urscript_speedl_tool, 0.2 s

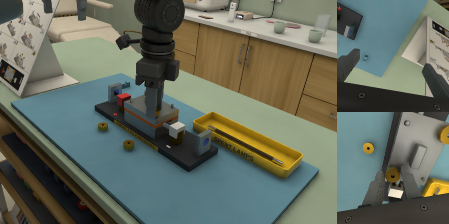R -10 308 583, 0 100 0, 30 0 96, 29. L -260 160 808, 0 100 0, -87 0 49, 110. Camera 1258, 3 48 88, 100 -7 0

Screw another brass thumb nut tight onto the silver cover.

speedl(in_tool([0.000, 0.000, 0.000, 0.00, 0.00, -2.15]), a=5) # right
rq_move(187) # right
speedl(in_tool([0.000, 0.000, 0.000, 0.00, 0.00, 0.00]), a=5) # left
rq_move(0) # left
